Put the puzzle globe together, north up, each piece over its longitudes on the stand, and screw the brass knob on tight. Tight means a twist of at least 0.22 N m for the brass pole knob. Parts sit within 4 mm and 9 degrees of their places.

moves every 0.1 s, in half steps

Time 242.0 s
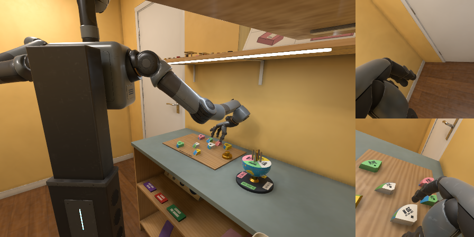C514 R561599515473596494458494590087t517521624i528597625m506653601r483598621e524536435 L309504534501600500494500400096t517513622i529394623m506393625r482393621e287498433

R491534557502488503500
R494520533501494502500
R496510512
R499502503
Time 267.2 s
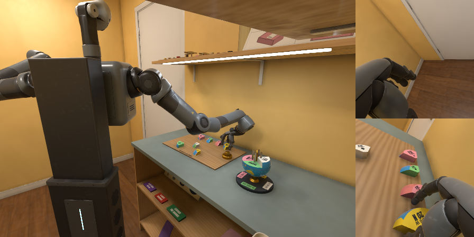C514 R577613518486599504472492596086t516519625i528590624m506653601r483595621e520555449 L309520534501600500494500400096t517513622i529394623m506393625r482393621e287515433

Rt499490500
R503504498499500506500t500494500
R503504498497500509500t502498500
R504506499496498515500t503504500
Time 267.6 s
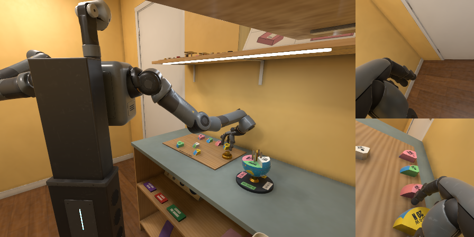C514 R578613518483599503472492596092t515513624i528590624m506653601r483595621e522553450 L309520534501600500494500400096t517513622i529394623m506393625r482393621e286515433

R506506498495498518500t504509500
R504504499497500517500
R500504500498500511500
R498504501499500506500t500505500
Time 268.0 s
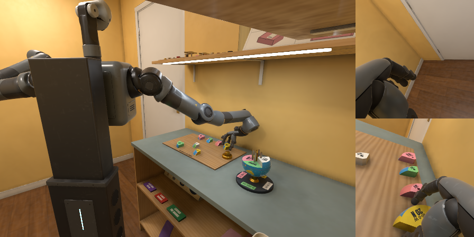C514 R579613517473596500472492596085t518520625i528590624m506653601r483595621e526545458 L309520534501600500494500400096t517513622i529394623m506393625r482393621e287515433

R498504501499500503500t498503500
Rt496503500
Rt495503499
Rt495503499
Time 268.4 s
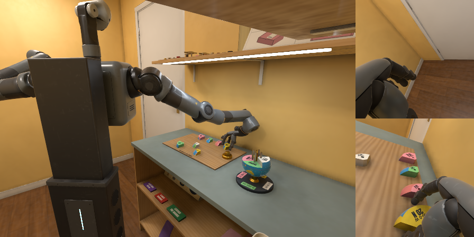C514 R578613517472596499472493596084t516521625i528590624m506653601r483595621e527543460 L309520534501600500494500400096t517513622i529394623m506393625r482393621e287515433

R501502502
Rt498501500
R498500501t501500500
Rt504500501
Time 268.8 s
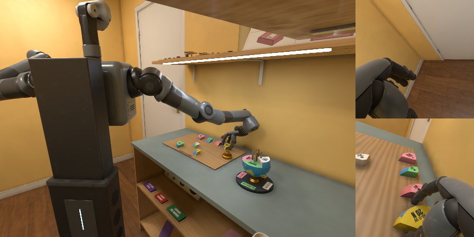C514 R578613517472596499472493596082t514523624i528590624m506653601r483595621e527544459 L309520534501600500494500400096t517513622i529394623m506393625r482393621e287515433

Rt507500501
Rt508499501
Rt506505499i499493500r501492500
Rt499508499i499491500r501490500
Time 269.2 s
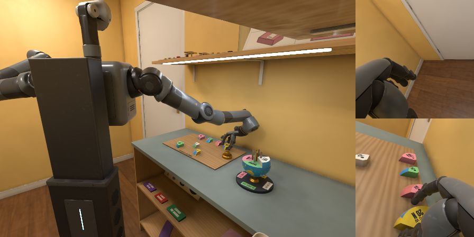C514 R578613518471596499472492596081t522523625i527589625m506653601r483594621e526544459 L309520534501600500494500400096t517513622i529394623m506393625r482393621e286515433

Rt496508499
Rt495504499
Rt494505498i500495500r500497501
Rt493507498i499493500r500496501
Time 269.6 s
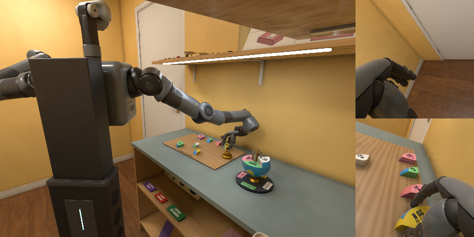C514 R578613517471596499472492596073t517529624i527583625m506653601r484586621e526544459 L309520534501600500494500400096t517513622i529394623m506393625r482393621e287515433

Rt494509497i499492500r500495501
Rt498510498i499491500
Rt504510498r500496499
Rt510511498r500496498
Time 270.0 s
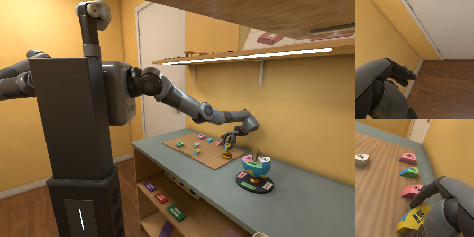C514 R578613518471596500472492596070t511530623i527581625m506653601r484585622e526544459 L309520534501600500494500400096t517513622i529394623m506393625r482393621e287515433

hold
hold
R500494500t501502500i500499499r500504501
R502486499t500503499i500498498r499506502
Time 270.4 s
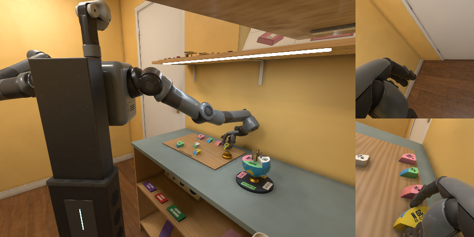C514 R578612517471596499472492596071t518530624i527583625m506653601r484583620e526544458 L309520534501600500494500400096t517513622i529394623m506393625r482393621e287515433

R501472497500502500500t499505498r499507501
R500458493500506500500t498504498i500495499r500505501
R501446473500520500500t498503498i499494500r500501500
R503438454501534502500i499492501r500496500
